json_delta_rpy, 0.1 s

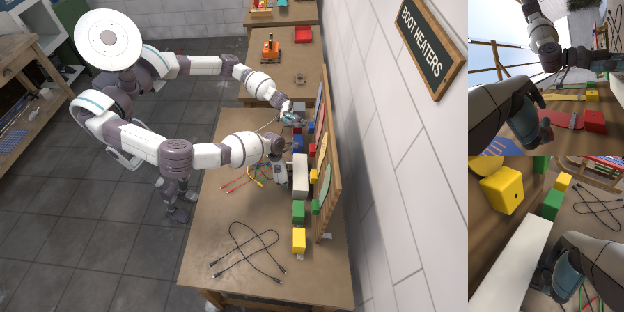R 872 16 27, 13 44 -89, 21 -89 -40, 0, tips 25 43 133, 27 68 136, 9 55 80. L 901 173 255, 93 -36 -6, 26 78 -57, 11, tips 24 -36 133, 26 -80 136, 9 -54 93. Base. Camera 1019 -695 1127, -32 54 -78, 92 38 -11

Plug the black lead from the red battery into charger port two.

{"right": {"position": {"x": 2.5, "y": 0.5, "z": 0.0}, "thumb": {"thumb_x": 0.8, "thumb_y": 1.4, "thumb_z": -0.2}, "index": {"index_x": 1.0, "index_y": -1.0, "index_z": 0.0}, "middle": {"middle_x": 0.0, "middle_y": 1.0, "middle_z": -0.9}}}
